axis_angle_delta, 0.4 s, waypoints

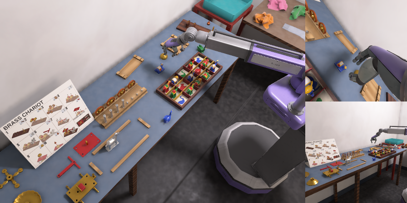R 698 485 170, 1 -3 -100, 82 58 -1, 34, tips 15 23 122, 24 72 123, 6 72 123, -8 31 78, -18 32 70. Base. Camera -262 1300 1405, 46 -34 -82, -53 -84 5

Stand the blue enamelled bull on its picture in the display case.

position: 3.7 2.5 -2.1; rotation: 0.10 0.04 -0.99 18.5; gripper: 3.4; thumb: 0.0 0.0 0.0; index: 0.0 0.0 0.0; middle: 0.0 0.0 0.0; ring: 0.0 0.0 -0.1; little: 0.1 0.1 0.0
base: 0.0 0.0 0.0
